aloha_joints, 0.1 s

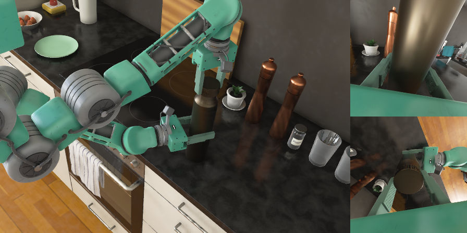R joints 10 24 77 14 116 153 -148, 567 -334 287, 1 0 -100, -96 28 -1, 60. L joints -52 44 -3 33 -115 -34 -45, 584 -344 131, 89 -46 1, -47 -89 1, 70. Torso joints 498. Base. Camera -123 -775 906, 58 46 -67, 68 -73 8
[-0.901, 0.761, -0.051, 0.578, -2.000, -0.585, -0.777, 0.67, 0.171, 0.413, 1.342, 0.253, 2.018, 2.671, -2.578, 0.58, 0.498, 0.000, 0.000, 0.000]

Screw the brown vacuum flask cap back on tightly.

[-0.900, 0.761, -0.050, 0.578, -1.998, -0.583, -0.781, 0.59, 0.171, 0.403, 1.350, 0.251, 2.026, 2.662, -2.605, 0.49, 0.498, 0.000, 0.000, 0.000]
